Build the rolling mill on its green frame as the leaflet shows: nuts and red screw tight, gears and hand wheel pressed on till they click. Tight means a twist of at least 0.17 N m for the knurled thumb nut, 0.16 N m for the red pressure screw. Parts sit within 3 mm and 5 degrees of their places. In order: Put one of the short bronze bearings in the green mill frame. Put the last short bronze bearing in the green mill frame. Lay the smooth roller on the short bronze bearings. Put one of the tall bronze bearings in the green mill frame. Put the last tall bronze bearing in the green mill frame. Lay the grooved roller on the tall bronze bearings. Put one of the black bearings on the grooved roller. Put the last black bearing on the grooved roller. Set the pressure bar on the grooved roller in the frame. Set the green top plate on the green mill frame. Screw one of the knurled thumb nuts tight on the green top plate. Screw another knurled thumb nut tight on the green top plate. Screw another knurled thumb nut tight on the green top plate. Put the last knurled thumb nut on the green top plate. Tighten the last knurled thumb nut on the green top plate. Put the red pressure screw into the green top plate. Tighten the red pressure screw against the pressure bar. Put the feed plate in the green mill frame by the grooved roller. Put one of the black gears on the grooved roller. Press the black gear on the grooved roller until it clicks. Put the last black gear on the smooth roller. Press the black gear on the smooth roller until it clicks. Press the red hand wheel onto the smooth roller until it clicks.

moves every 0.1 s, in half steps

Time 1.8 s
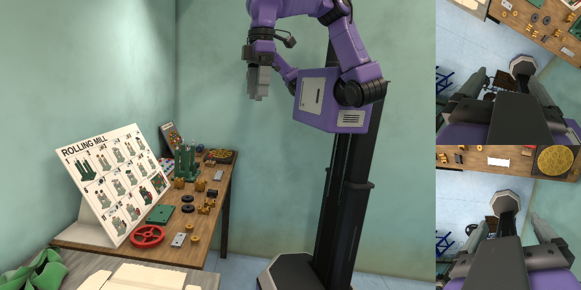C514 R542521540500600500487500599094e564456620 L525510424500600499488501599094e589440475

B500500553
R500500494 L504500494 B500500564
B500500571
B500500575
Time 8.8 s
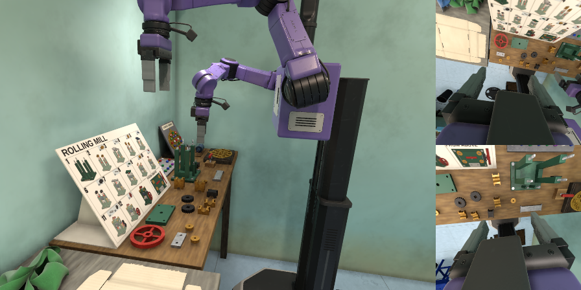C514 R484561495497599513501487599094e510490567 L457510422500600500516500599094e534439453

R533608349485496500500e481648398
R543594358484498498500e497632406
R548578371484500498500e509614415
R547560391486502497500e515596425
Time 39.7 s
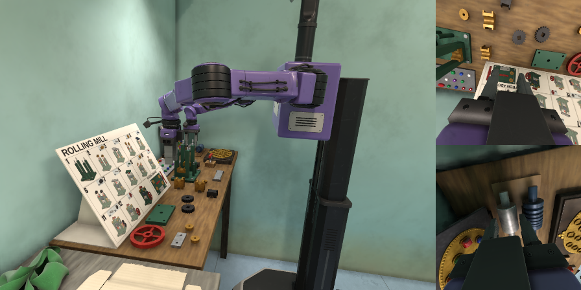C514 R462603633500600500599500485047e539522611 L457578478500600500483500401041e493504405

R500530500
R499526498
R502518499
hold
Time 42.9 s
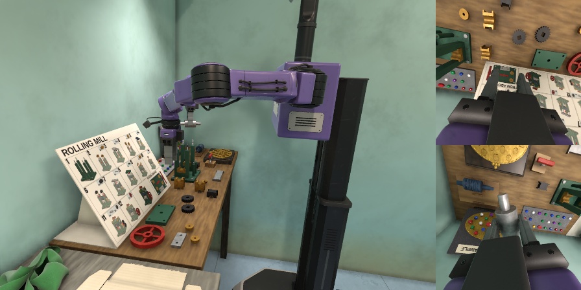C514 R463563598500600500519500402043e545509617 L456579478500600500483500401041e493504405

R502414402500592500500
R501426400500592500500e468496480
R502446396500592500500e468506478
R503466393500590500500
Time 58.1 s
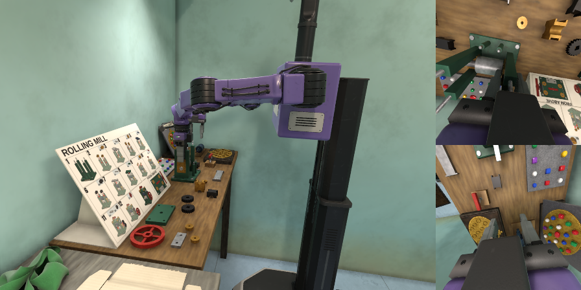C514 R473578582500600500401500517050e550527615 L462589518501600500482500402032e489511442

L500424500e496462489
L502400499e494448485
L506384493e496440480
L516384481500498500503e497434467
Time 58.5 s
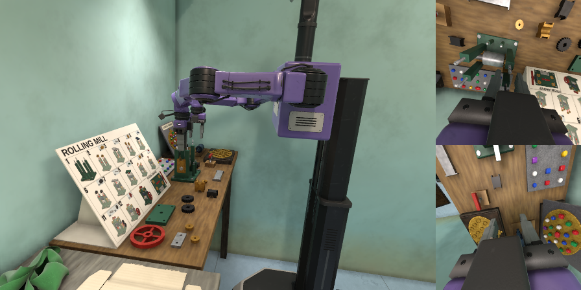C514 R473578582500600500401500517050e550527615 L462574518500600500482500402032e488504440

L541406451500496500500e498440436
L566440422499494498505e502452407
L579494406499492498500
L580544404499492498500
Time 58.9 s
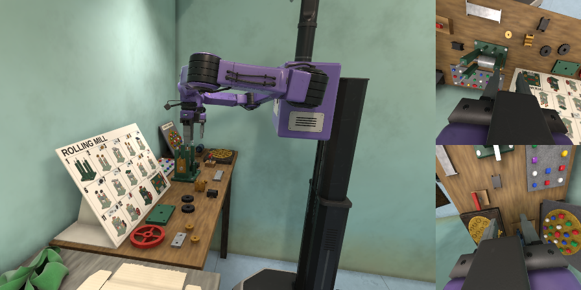C514 R473578582500600500401500517050e550527615 L470565509500600500485500401037e488496428

L572588415499490498500
L564614427499490498503e507548437
Re500502500 L555626437499492498500e507560452
L549626444499494498500e508562460
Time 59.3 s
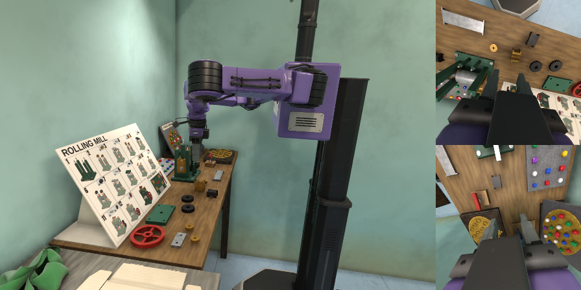C514 R473578582500600500401500517050e550527615 L480580497500600500490500400040e489502417

L536610460500496500500e506558478
L524590473500496500500e504546490
L513558489e503534497
Le502520499
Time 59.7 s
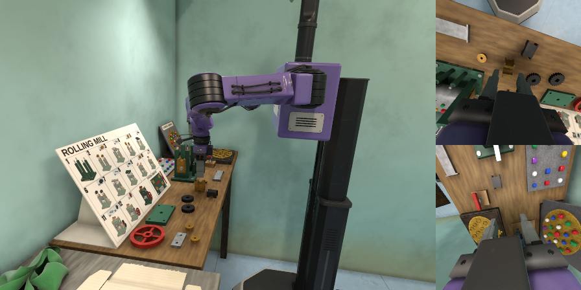C514 R473578582500600500401500517050e550527615 L484596492500600500492500400040e490509414

hold
hold
hold
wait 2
L497510499500502500500
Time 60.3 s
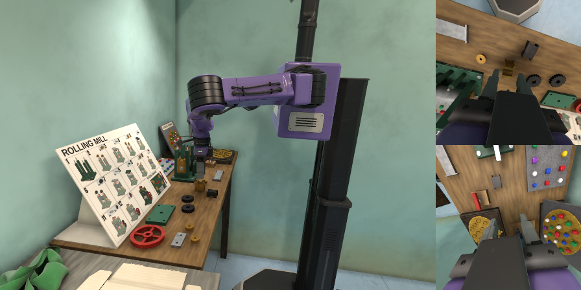C514 R473578582500600500401500517050e550527615 L484597492500600500493500400040e490511414

L497520497498504501500
L495530498
L496536500
L496536500
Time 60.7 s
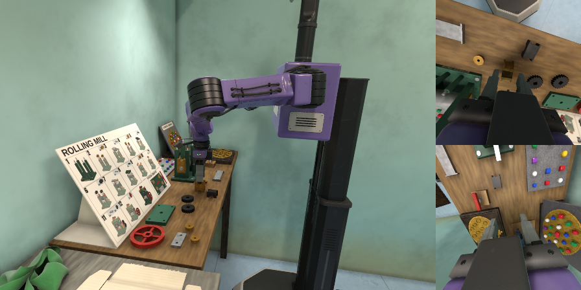C514 R473578582500600500401500517050e550527615 L484601491500600499491499400040e490512415

L500534500
L499524498
hold
hold
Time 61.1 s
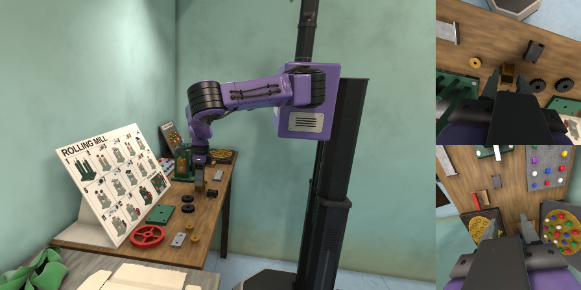C514 R473578582500600500401500517050e550527615 L484605491500600499491499400040e490515416

hold
hold
L500500500500500500472
hold
hold
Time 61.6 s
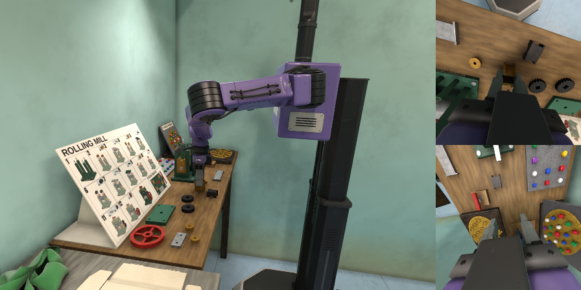C514 R473578582500600500401500517050e550527615 L484606491500600499491499400025e490515416

hold
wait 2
L500480500
L496458501e499480496
L484424515e496462500
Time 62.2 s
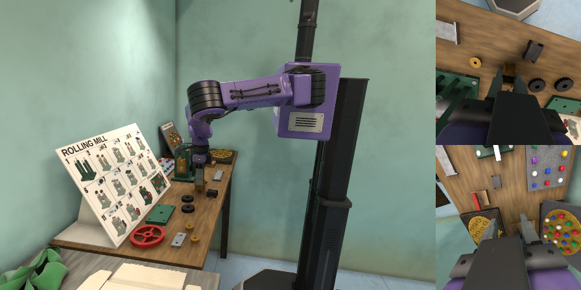C514 R473578582500600500401500517050e550527615 L483604491500600499491499400026e490513415

L472400526500502500500e494452507
L458384540e492448523
L446376549500504500500
L439374557500504500500
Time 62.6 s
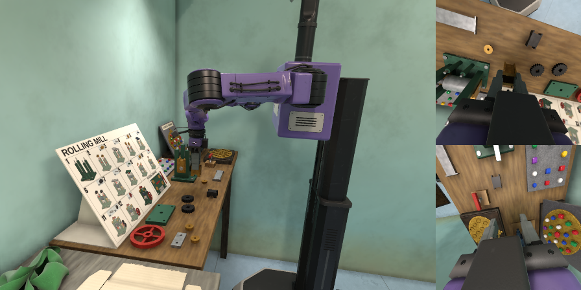C514 R473578582500600500401500517050e550527615 L478588496500600499490499401026e489506418

L437374557500504500500
L438374559500504500500e495448558
L438376561500504500500e498452561
L443382572500506500500e502456575
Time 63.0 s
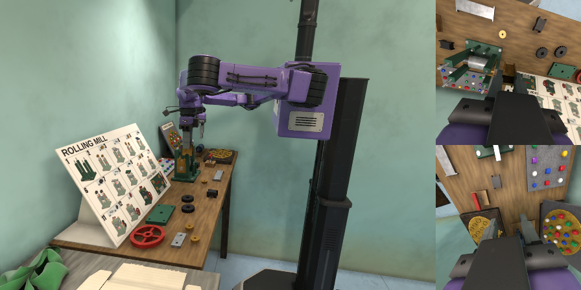C514 R473578582500600500401500517050e550527615 L468568505500600499488499401026e488497426

L450396586e505464593
L470428609501506502500e508482613
L492462626
L514500637501504502500
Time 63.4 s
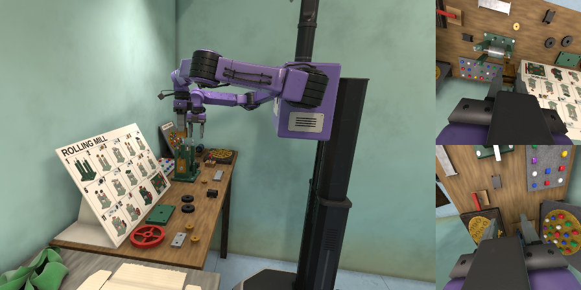C514 R473578582500600500401500517050e550527615 L462555520501600499485499401026e489493442

L524524635501504502500
L523544607
L518556572
L510562537e513542538
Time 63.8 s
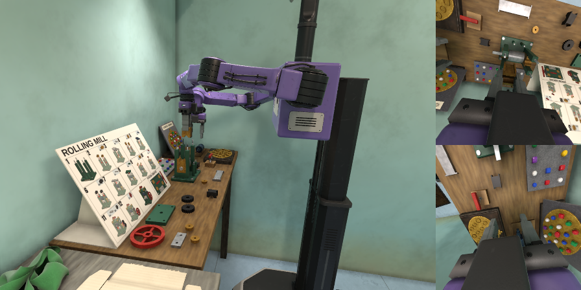C514 R473578582500600500401500517050e550527615 L465560539500600498483498401026e494497461

L505558513
L501540504
hold
L503508501
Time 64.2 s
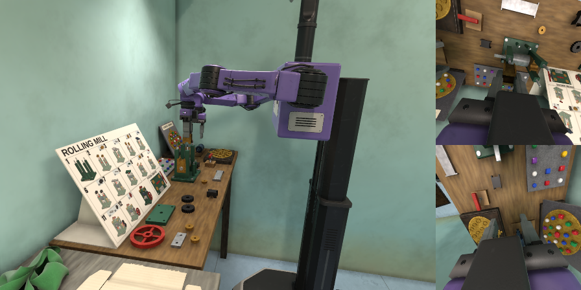C514 R473578582500600500401500517050e550527615 L465568541500600499483499401026e495502463

hold
L502500499
hold
hold
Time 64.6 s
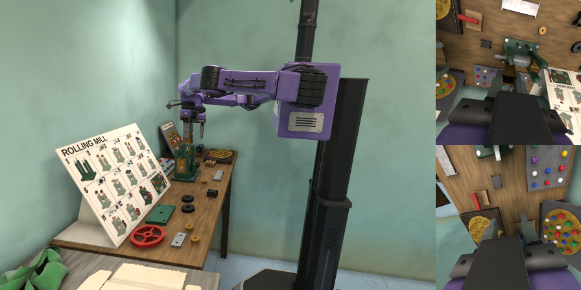C514 R473578582500600500401500517050e550527615 L466568541500600499483499401026e494502463

hold
hold
L500504500500502500505
L500510500
L500516500
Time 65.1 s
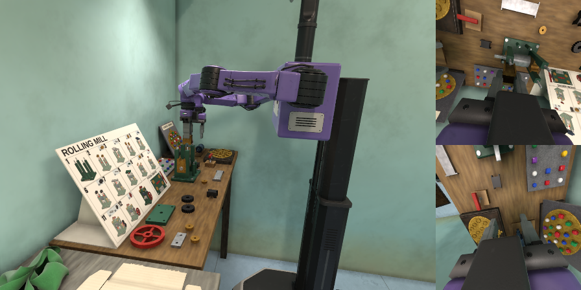C514 R473578582500600500401500517050e550527615 L465569541500600499483499402026e495502463

L502522499
L502534499
L499546498
L500556500
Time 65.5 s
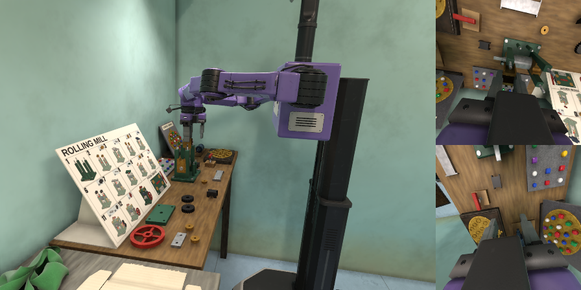C514 R473578582500600500401500517050e550527615 L466574541500600499482499402026e495505464

L500560500
L500562500
L500560500
L500556500e509538505
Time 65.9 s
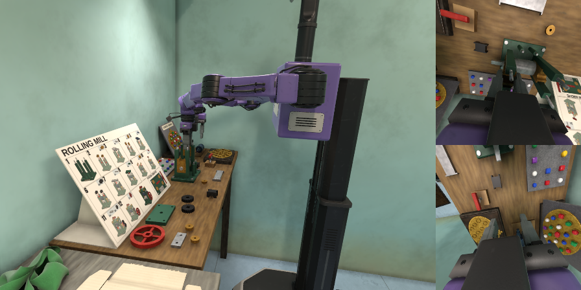C514 R473578582500600500401500517050e550527615 L466582541500600499482499402026e496509465

L500550500e509536505
L500536500e506526504
hold
hold
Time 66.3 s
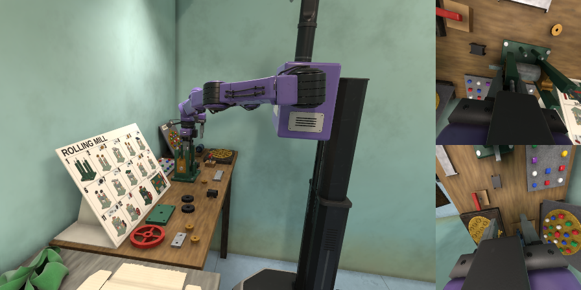C514 R473578582500600500401500517050e550527615 L466590541500600499482499402026e497514466

hold
hold
R500498500 L500500500500500500510
R501498502 L500496500500500500506
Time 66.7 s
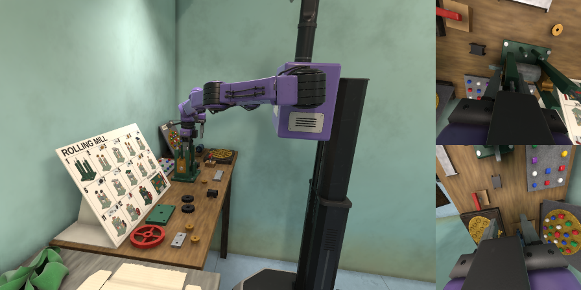C514 R473578582500600500401500517050e550527615 L466590541500600499482499402035e497514466

R502502516 L502480499
R503508540500500500503 L502458499
R505516573 L499428498
R507524605 L499404498
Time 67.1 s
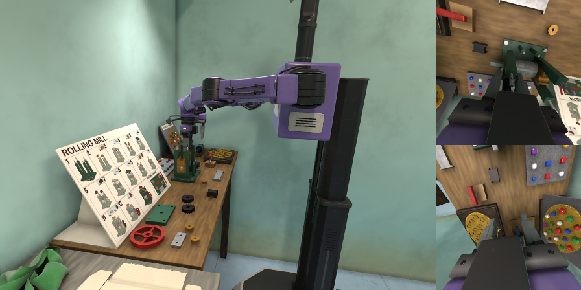C514 R473579589500600500401500517053e552527616 L466584541500600499482499402032e496511465

R509530626 L501390493
R510532638500498500503 L507386484e484440465
R511534640 L519404450
R511534640 L531426415501500497503
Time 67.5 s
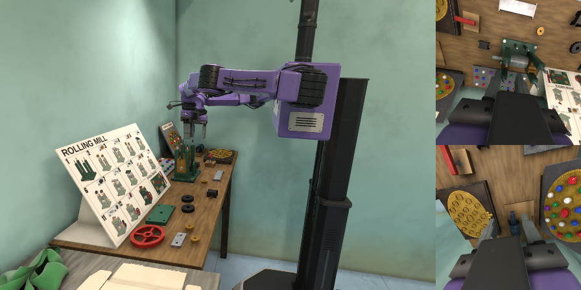C514 R475585610500600500401500516056e557525619 L467567537499600499482499402032e493501460

R510536638 L541460382
R510538627 L548488367499500498503e473468356
R508546596 L552512361499500498500e482486358
R505550562 L553528363e493496363
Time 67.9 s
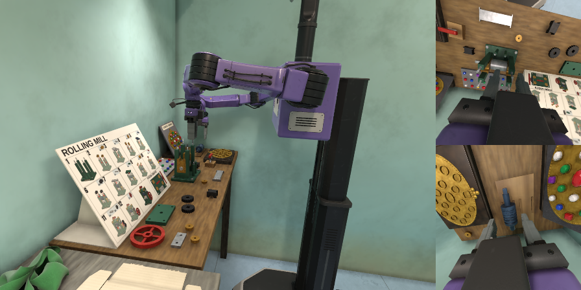C514 R476591628500600500401500516056e559524620 L474565517499600500482500402036e488495439

R503540529 L551536363e502504366
L551540363e511510366
L553542363
L553542363499500498503
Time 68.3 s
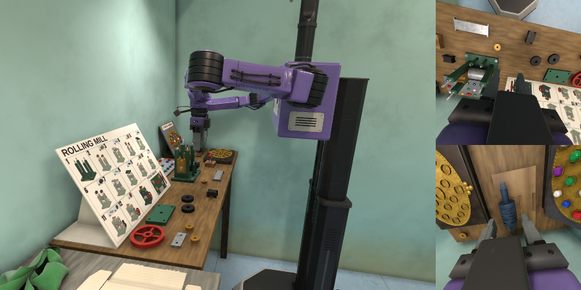C514 R476595631500600500401500516056e558526619 L480570499499600500482500402036e489496417

R500500500 L554542365
L550540372e547520376
L543534392
L533526416
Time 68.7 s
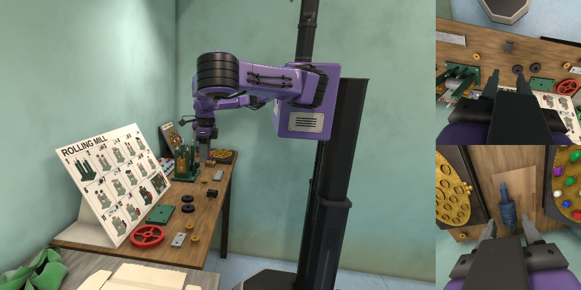C514 R476595631500600500401500516056e558526619 L489576478500600501482500402039e496498398

L522518446
hold
hold
hold
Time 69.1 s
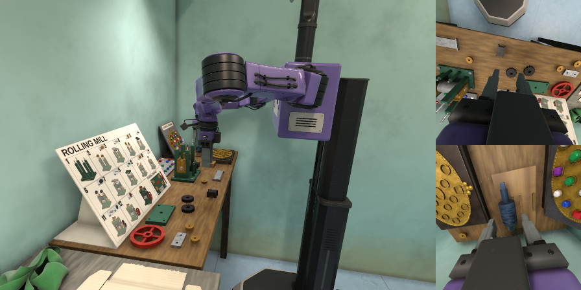C514 R476595631500600500401500516056e558526619 L491578473500600500482500402039e499499392

hold
hold
R500510500
R500522500
R498534501
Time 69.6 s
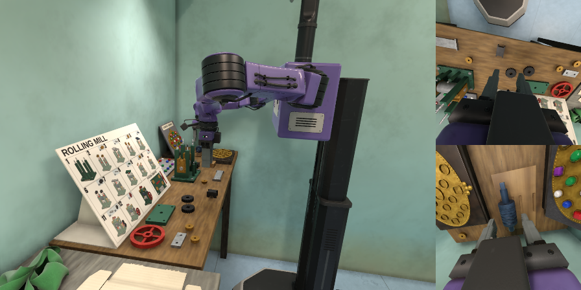C514 R476596631500600500401500516056e558526619 L491578473500600500482500402039e499499392

R498540501
R500542500
R500542500
R502540499
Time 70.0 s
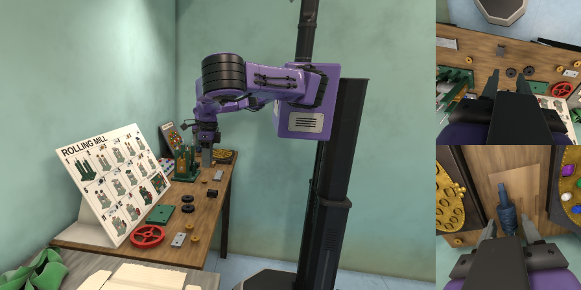C514 R476603631500600500401500516056e557529618 L491578473500600500482500402039e499499392

R500536500
R502526499
hold
hold
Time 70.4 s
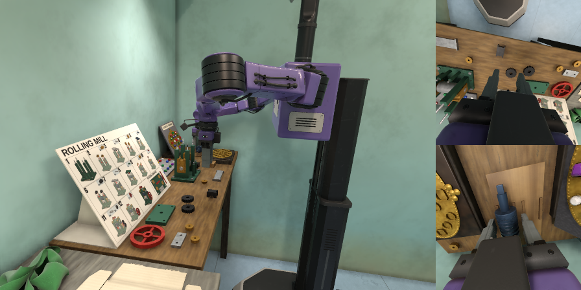C514 R476607631500600500401500516056e556531617 L491578473500600500482500402039e499499392

hold
hold
R500500500500500500474
hold
